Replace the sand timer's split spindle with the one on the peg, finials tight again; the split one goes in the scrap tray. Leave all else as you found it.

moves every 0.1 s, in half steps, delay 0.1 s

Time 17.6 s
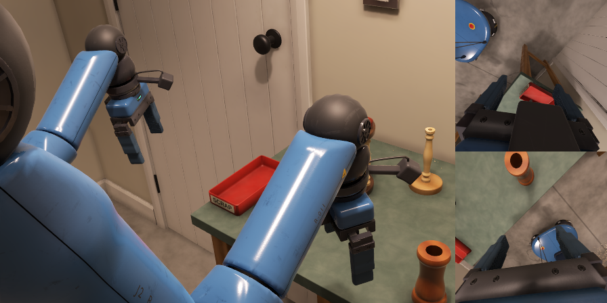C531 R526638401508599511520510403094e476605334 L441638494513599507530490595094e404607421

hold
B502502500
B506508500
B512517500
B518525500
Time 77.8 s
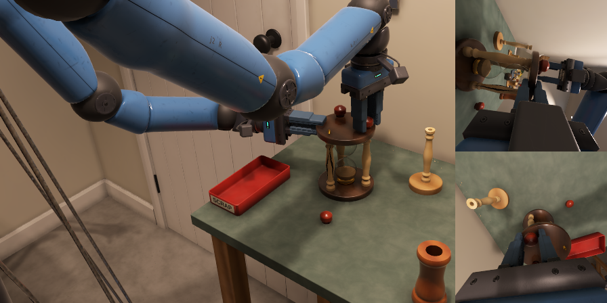C531 R553637491500600501413500451030e501581429 L534640500590500455500400500013e423603486

R500500500498608501500
R500498500500608500500
R500498500500608500500
R500500500500606500500
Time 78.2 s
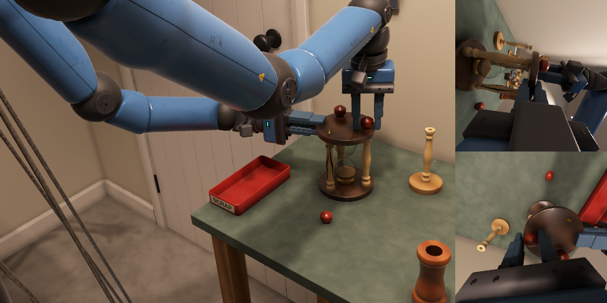C531 R553637491500600500405500532030e501581430 L534640500590500455500400500013e423603486

R500500500500608500500
R498500501500608500500
R498500501500608500500
R500498500500608500500
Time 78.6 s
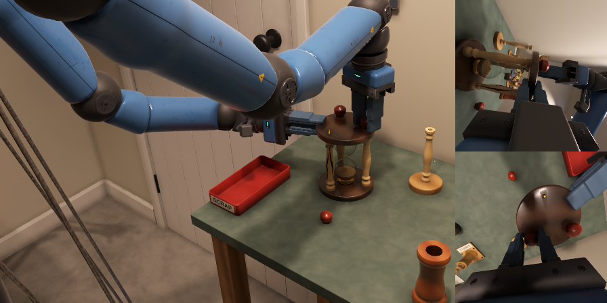C531 R553637491500600500460500591030e501581430 L534640500590500455500400500013e423603486

R500498500500608500500
R500500500500608500500
R500500500500608500500
R500500500500608500500
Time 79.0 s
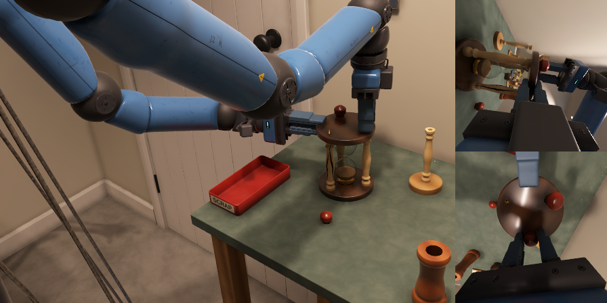C531 R553637491500600500541500591030e501581430 L534640500590500455500400500013e423603486

R500500500500608500500
R500500500500608500500
R500498500500608500500
R500498500500608500500
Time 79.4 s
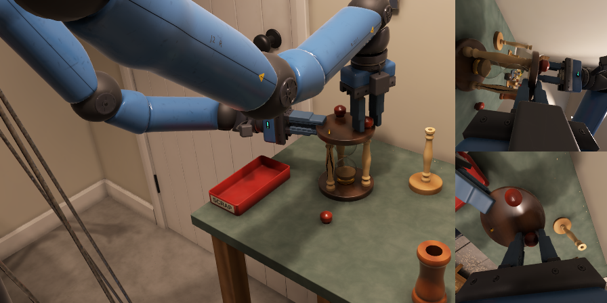C531 R553638491500600500595500531030e501581430 L534640500590500455500400500013e423603486

R500500500500608500500
R500500500500582500500
R499500498500538500500
hold
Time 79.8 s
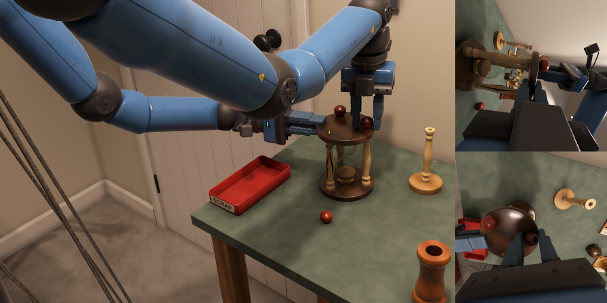C531 R553637491500600500591500458030e502581430 L534640500590500455500400500013e423603486

hold
R500500500500500500469
hold
hold
hold
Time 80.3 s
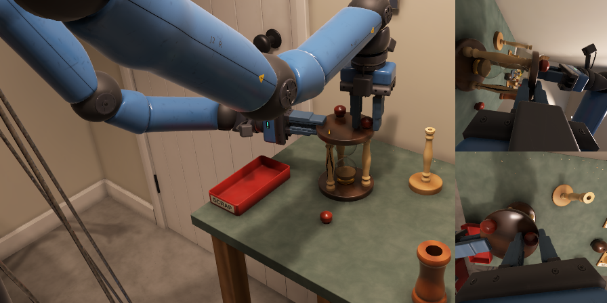C531 R553637491500600500589500454026e501581430 L534640500590500455500400500013e423603486

hold
hold
R500498500500474500500
R500498500500430500500
R500498500500402500500
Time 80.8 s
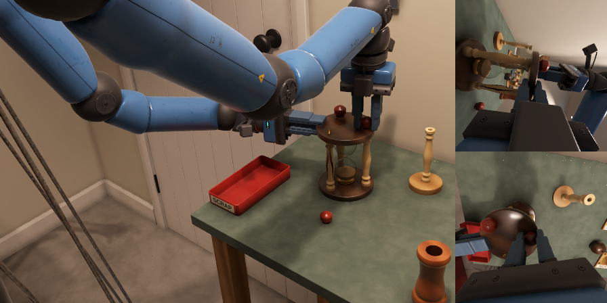C531 R553637491500600500592500462024e501581430 L534640500590500455500400500013e423603486

R498498501500394500500
R498498501502392499500
R498500501502392499500
R500500500500392500500
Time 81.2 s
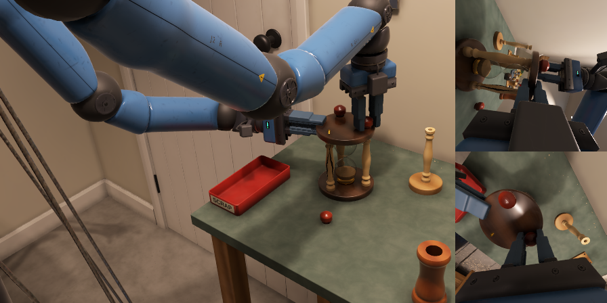C531 R553637491500600500592500538024e501581430 L534640500590500455500400500013e423603486

R500500500500392500500
R500500500500392500500
R498500501500392500500
R497498500502392499500
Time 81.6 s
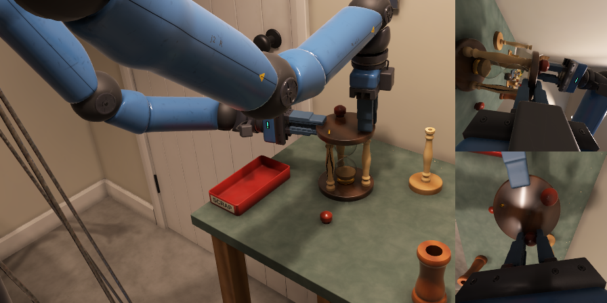C531 R553637491500600500534500594024e502581430 L534640500589500455500400500013e423603486

R497498500502392499500
R498500501500392500500
R500500500500392500500
R499500498500392500500
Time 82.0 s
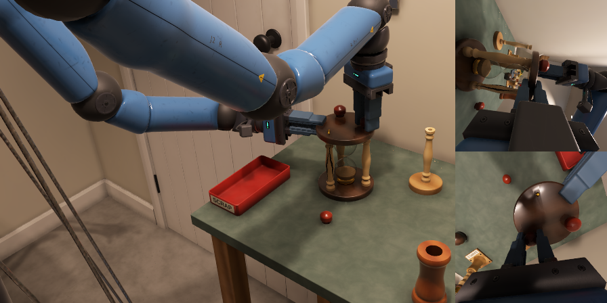C531 R553637491500600500453500588024e501581430 L534640500589500455500400500013e423603486

R499500498500392500500
R499500498500392500500
R499500498500392500500
R499498498500392500500
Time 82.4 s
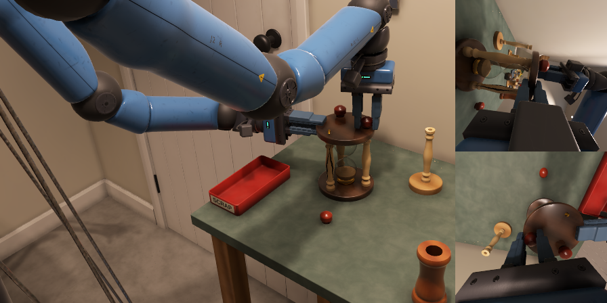C531 R553637491500600500403500525024e501581430 L534640500589500455500400500013e424603486

R499498498500392500500
R500500500500392500500
R500498500500392500500
R500498500500392500500
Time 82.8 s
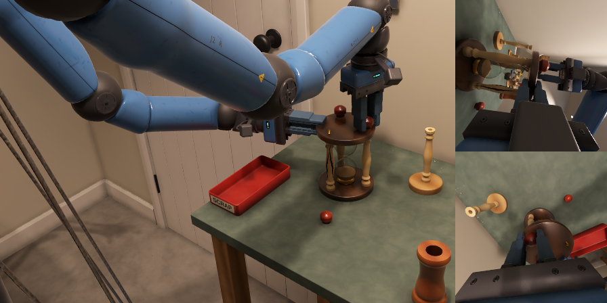C531 R553637491500600500416500445024e501581430 L534640500589500455500400500013e424603486

R500498500500392500500
R500500500500392500500
R500500500500392500500
R500498500502392499500
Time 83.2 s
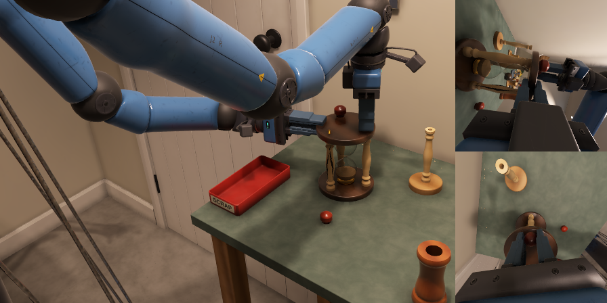C531 R553637491500600500484500401024e501581430 L534640500590500455500400500013e423603486

R500498500502392499500
R500498500500416500500
R500494500500460500500
hold
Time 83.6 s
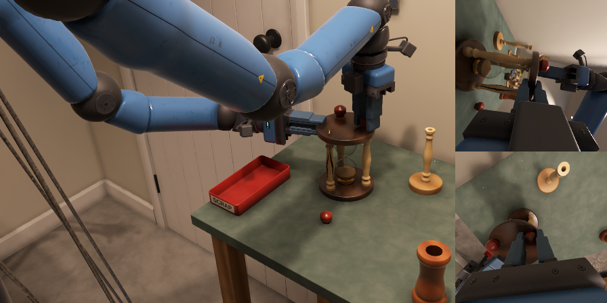C531 R553637491500600500557500418024e501581430 L534640500590500455500400500013e423603486

hold
hold
R500482500
R498468494500502500500
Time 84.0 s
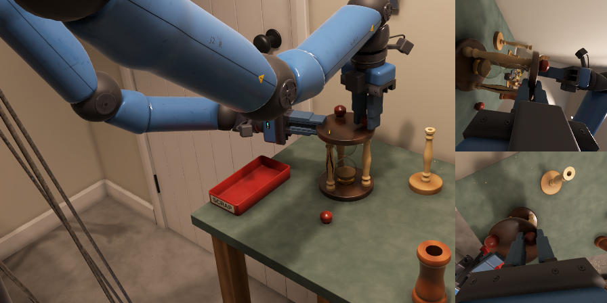C531 R553636491500600500560500420024e501581430 L534640500590500455500400500013e423603486

R491472474505512496500
R484482452510522493500
R481492437514528489500
R479502431517530490500
